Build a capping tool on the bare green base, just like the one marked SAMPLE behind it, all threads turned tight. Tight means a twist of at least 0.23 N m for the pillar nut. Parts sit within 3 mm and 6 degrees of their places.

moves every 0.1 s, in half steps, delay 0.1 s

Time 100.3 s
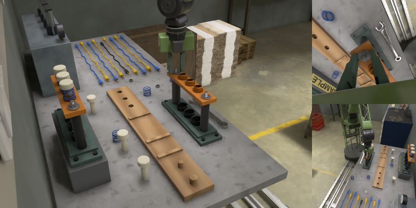C532 R513616482500600500600500509032e590482431

hold
R500490500
R500472500
R499458504500502500492
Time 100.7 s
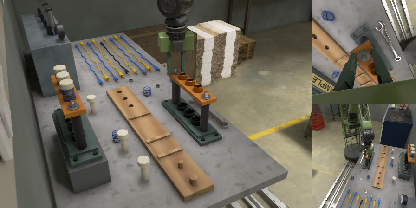C532 R513615482500600500600500509035e590482431

R495452514500506500500
R487468532500512500500
R478496553500516500500
R469526572500518500500
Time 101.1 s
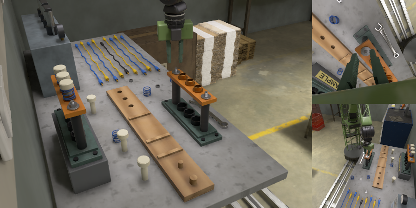C532 R512606485500600500600500504027e592479431

R467546581500520500500
R467558581500522500500
R468564579500522500500
R469570575501522501500
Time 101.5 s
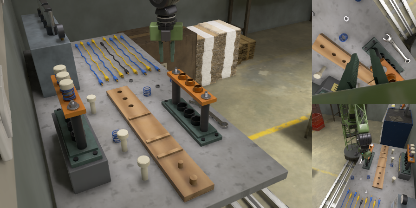C532 R506613499500600499600500492027e586494442

R470574568501524501500
R473580562501524501500
R478584553500522500500
R485578537500518500500
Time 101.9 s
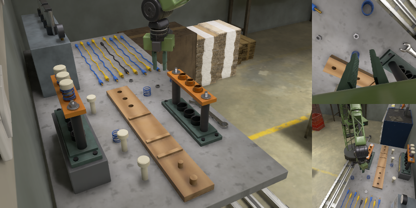C532 R499630516500600499596500472027e579514453

R490570523501514501500
R495554512501510501500
R499538504501506501500
R500524500
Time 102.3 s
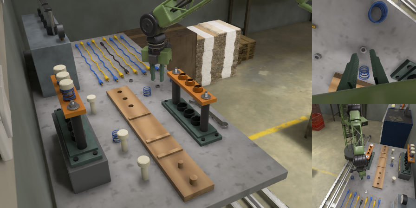C532 R496644522500600499593500463027e576528458

hold
hold
hold
R500502500
R499508501
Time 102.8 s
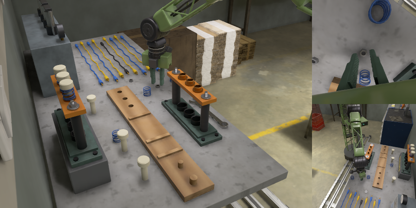C532 R496648522500600500592500461027e575529458

R499512501
R500512500
R500510500500498500500
R500512500
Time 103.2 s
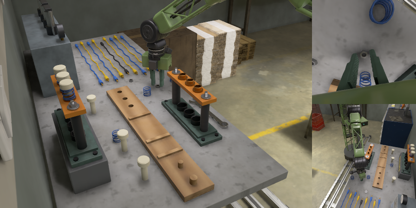C532 R496650522500600500592500461027e575531459

R499512501
hold
hold
R500498500500500500481
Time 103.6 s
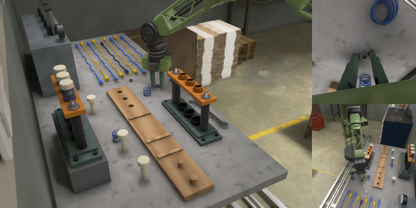C532 R496652522500600500592500462027e575532459

hold
hold
hold
hold
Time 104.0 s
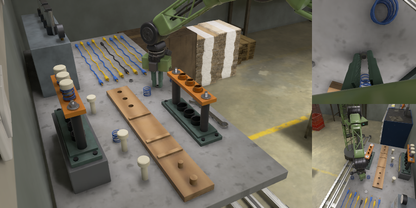C532 R496652522500600500592500462016e575532459

hold
hold
hold
R500482500500498500500
R501460499500494500500
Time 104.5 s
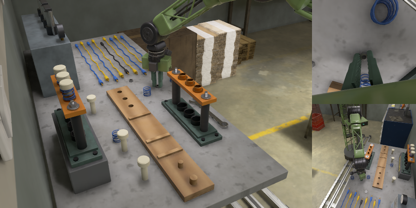C532 R496652522500600500592500462016e575532459

R501430496500486500500
R502412491500478500500
R508400483500472500500
R514400470500470500500
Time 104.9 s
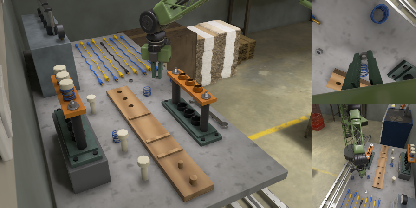C532 R496641522500600500595500469016e577523457

R520408451499470499500
R527416438499470499500
R532432426500472500500
R537444418500472500500
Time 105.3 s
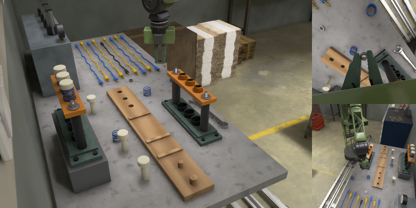C532 R500619512499600500600500493016e583504448

R539456411500470497500
R540464406500470497500
R540468406499470499500
R543466406499472499500
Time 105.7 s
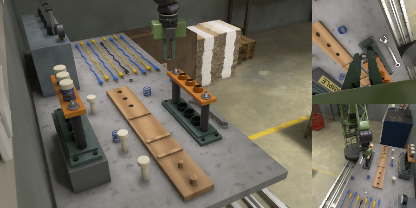C532 R509609493500600500599500515016e590485436

R541468405499472499500
R541470405500470500500
R543470406500470500500
R543470406499472499500
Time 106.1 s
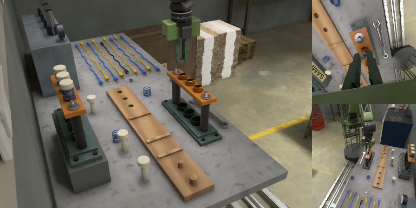C532 R518602473500600501593500537016e597470423

R541474405499472499500
R541482405499470499500
R540498409499472499500
R533518419499474499500
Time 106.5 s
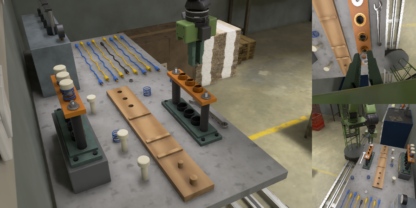C532 R527596452500600500583500556016e605458410

R522538444499478499500
R513548468500482500500
R507544487500488500500
R501530496
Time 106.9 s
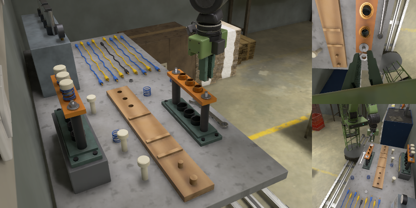C532 R533603440500600500572500569016e604456404

R500516500
hold
hold
hold
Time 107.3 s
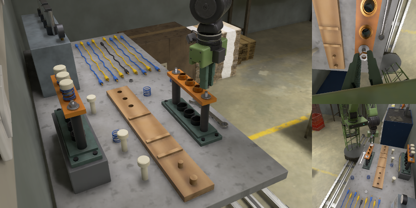C532 R533607439500600500571500571016e602458405

R500502500
R501504499
R501508499
R500510500
R500512500
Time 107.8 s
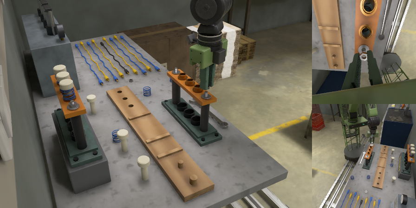C532 R533608439500600500571500571016e602458405

R500510500
R500510500
R500512500
R500512500
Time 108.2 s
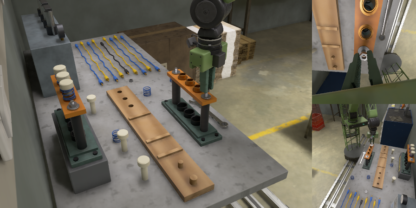C532 R533611439500600500571500571016e601459406

R500512500
R500510500
R500506500
R500502500
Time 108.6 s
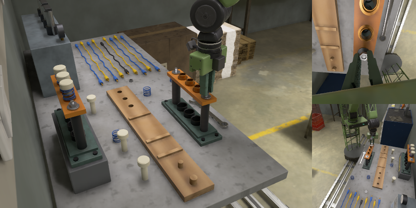C532 R533613439500600500571500571016e599461406

hold
hold
R500502500500534500500
R500502500500566500500
R500502500500580500500
